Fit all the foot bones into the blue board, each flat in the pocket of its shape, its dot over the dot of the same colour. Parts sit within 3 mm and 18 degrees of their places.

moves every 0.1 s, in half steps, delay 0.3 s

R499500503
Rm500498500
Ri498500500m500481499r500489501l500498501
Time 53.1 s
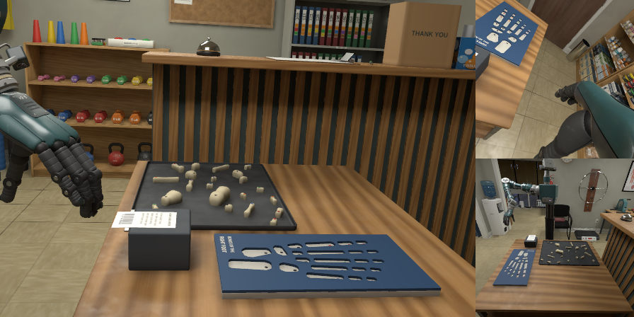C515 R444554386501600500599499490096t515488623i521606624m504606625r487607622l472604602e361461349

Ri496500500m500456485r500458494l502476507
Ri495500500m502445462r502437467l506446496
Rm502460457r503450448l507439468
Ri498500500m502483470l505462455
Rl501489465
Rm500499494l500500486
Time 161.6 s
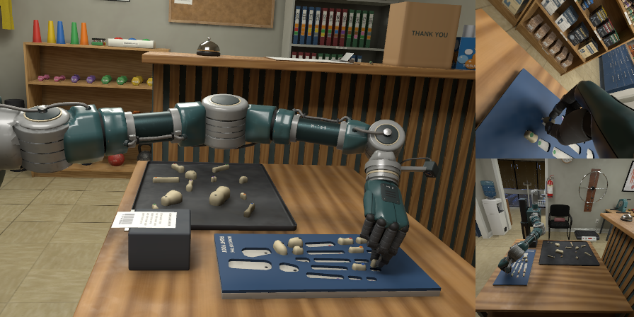C515 R569596439480598499507501400000t515537625i516558625m507544567r491541560l479540554e493543480

R497502499t500499500i500501500m500500501r501500500
Ri500501500m500500501r500500501
Rt500498500i500502500
Rt500497500i499502500
Ri499502500
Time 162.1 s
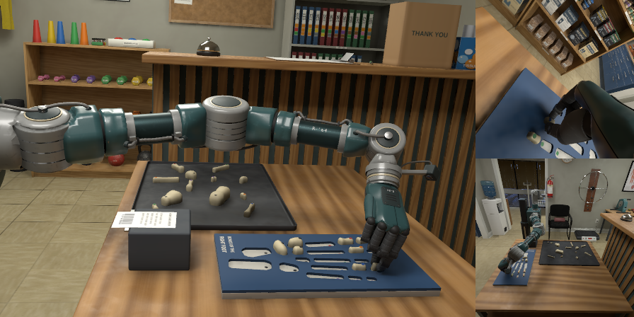C515 R570597439480598499507501400000t515536625i516559626m507544567r491541559l479540554e494543479

Rt500497500m500500502r500500502l500500502
Rr500499503l500500503
Rm500500502r500498503
Rm499500502r500499503
Rm499500502l500500502
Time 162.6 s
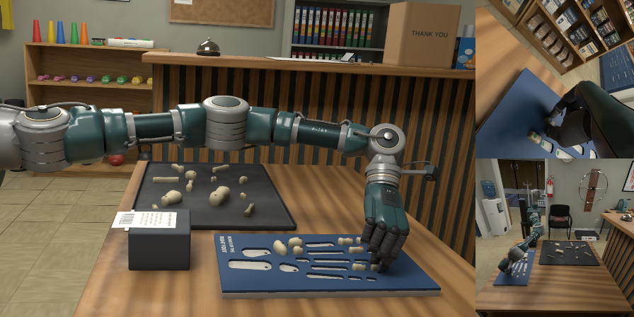C515 R570597439480598499507501400005t515532625i515561626m507544569r490541562l479540556e494543479

R496498502m500500502
Rm500500502r500501501
Rm500500502l500499501
Rm500500502r500500501
hold
R495494498l501500501
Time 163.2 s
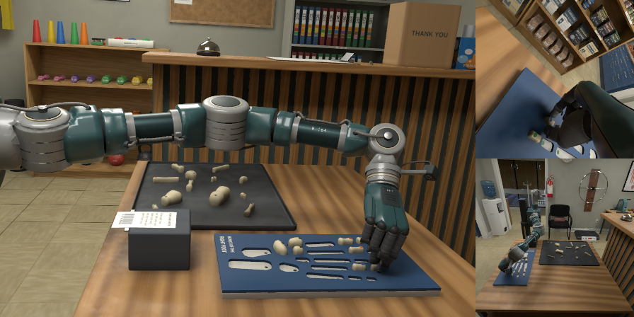C515 R570597439480598499507501400006t515532625i515562626m506543573r490540565l478540559e494543479

R496486500
R494474502
R493462505500498500500
R487454520500488500500t500496500i500504500
R475448545499474498500t500490500i500510500e464464564
R461454579500458496500
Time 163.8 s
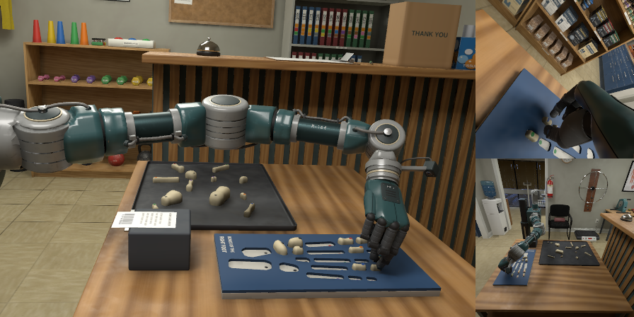C515 R569593439481598499507501400006t515532625i515562626m506543574r490540566l479539560e493542481

R444474607500442496500
R436494625500432496500e383462621
R434502635502426495500e375458602
R432500635502424495500e374448577
R431500634503424497500e379442553
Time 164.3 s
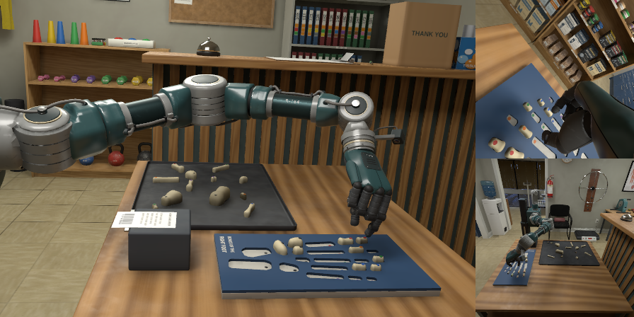C515 R559584461485599493547501412020t515522625i515571626m506543574r490540566l479539560e472531507

R431498634506424498500e391434529
R433500633506424498500e406428508
R433500633506424498500e422420488
R433500633506424500500e443416471
R433498633506424500500e467416455
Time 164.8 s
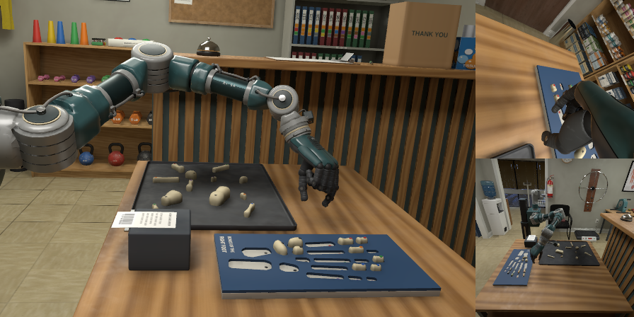C515 R543584493494599490590501456021t515522625i515572626m506543574r490540566l479539560e441514519

R435500632507424501500e493422445
R435500632507424501500e518430437
R435500632508424503500e539444437
R435500632506426504500
R438500629506428504500
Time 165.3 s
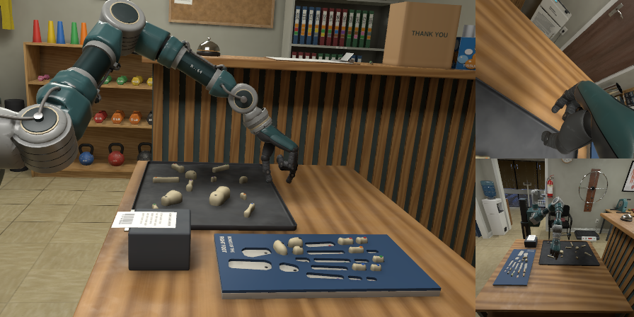C515 R526585529501600493597500523021t515522625i515572626m506543574r490540566l479539560e433493508

R444508613506436504500e557506481
R458520588504448505500e556520495
R472532559504464505500e547528505
R486536529503482503500
R492534507501492502500
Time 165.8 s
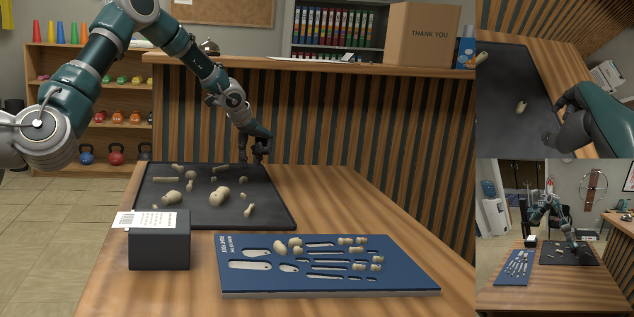C515 R510585562502600498565500576021t515522625i515572626m506543574r490540566l479539560e443490501

R497526499
R499518498
hold
hold
R498498496
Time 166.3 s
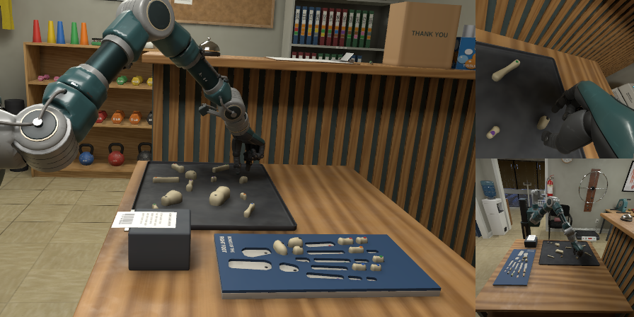C515 R508594568500600499555501584021t515522625i515572626m506543574r490540566l479539560e449494502

hold
R499502498503500501500
R501508502503498501500
R503514501503496501500
R500518500
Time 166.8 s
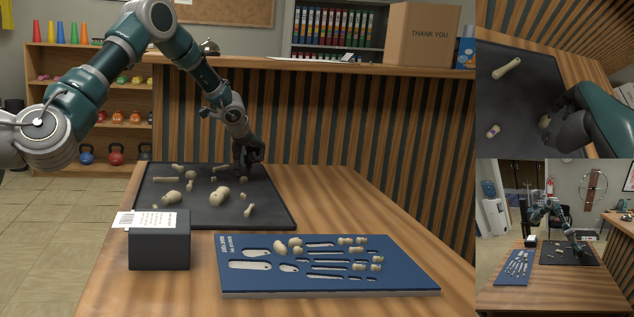C515 R508594568500600499555500584021t515522625i515572626m506543574r490540566l479539560e450494501

R499516498t500507500i500494500
R497512497
Rt500507500i500494500
R498502496t500506500i500494500
R499500498t500501500i500496500
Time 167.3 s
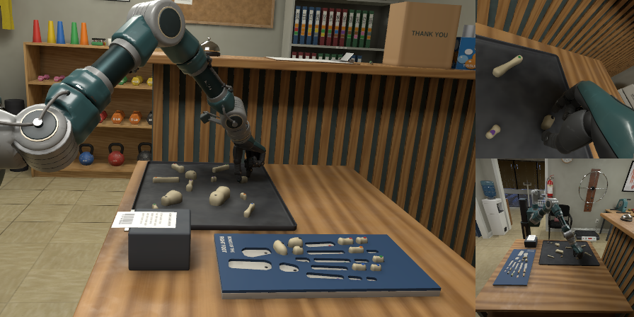C515 R508598569499600501553500585016t515525625i515569626m506543574r490540566l479539560e455496500

Rt500504498i500495498m500500499r500500499l500500499
Rt501506498i501494498m500500497r500500497l500500497
Rt501509498i501493498
Rm500500497r500500497l500500497
Rm500500497r500500497l500500498
Rm500500497l500500498
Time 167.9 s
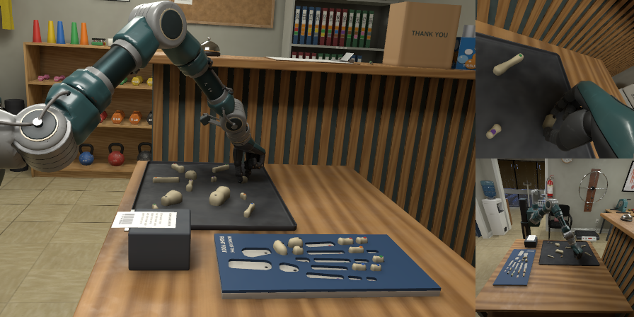C515 R508599569499600501553500585010t515529625i515564625m507544572r490540564l479540557e455497500

R498498496
Ri501492498m500500497r499501498l500501498
hold
hold
R499490498
R498480496
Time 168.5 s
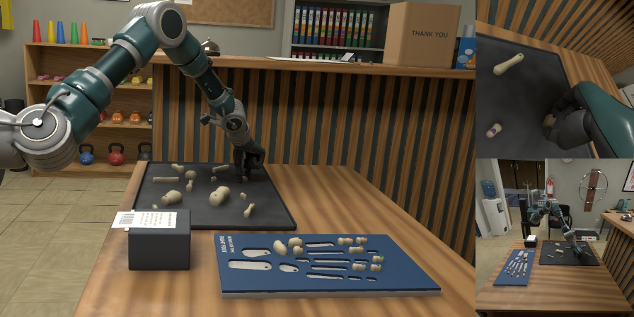C515 R508599568499600501553500585009t515530625i515565626m507544567r490540560l478540554e455497500

R500464494500502500500
R501454487500504500500
R505446464498510501500
R512446435496518502500e466464481
R520454399496528502500e471460471
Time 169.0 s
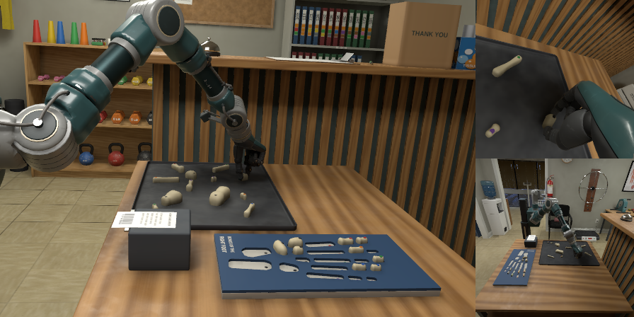C515 R508594568499600501554500584009t515530625i515565626m507544566r490541559l478541553e451493500

R528468372495536504500e478462466
R533484357495540504500e488468464
R533494353495540504500e496476465
R532498351495538504500e505480464
R533498348495536504500e510482461
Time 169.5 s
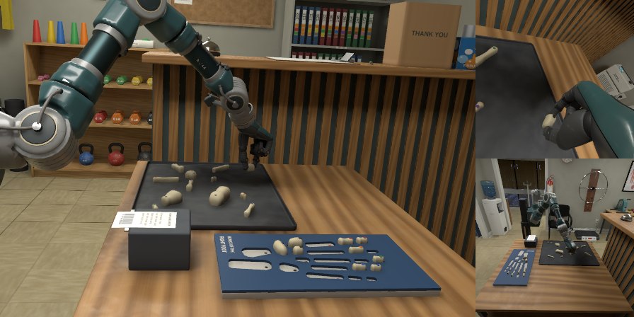C515 R514583541496600498574504567009t515530625i515565626m507544566r490541559l478541553e444483491

R533498348495534504500e518486460
R533500348495532504500e519492466
R532500349495530504500e517502489
R532500349495530504500e517514515
R532498349497528503500e526528533
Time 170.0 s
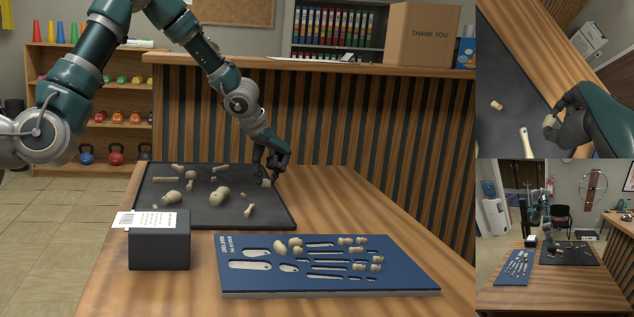C515 R523583506492600497590509543009t515530625i515565626m507544566r490541559l478541553e447477478

R532500351497526503500t500507498r500501499e540544546
R534498355499522503500e556558547
R531500362499520503500e566552519
R524510384499516503500e566548499
R517520413498510501500e560540489
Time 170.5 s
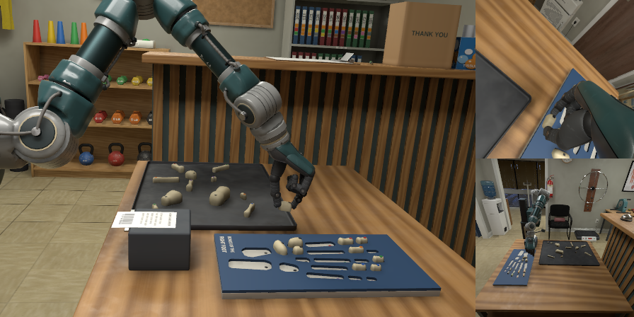C515 R532583464487599498598513517010t515530625i515565626m507544566r490541559l478541553e455484485

R509530449498506501500e546530490
R502532478e533526497
R500530494e523528508
R497522499e518526512
R497512499e511516506
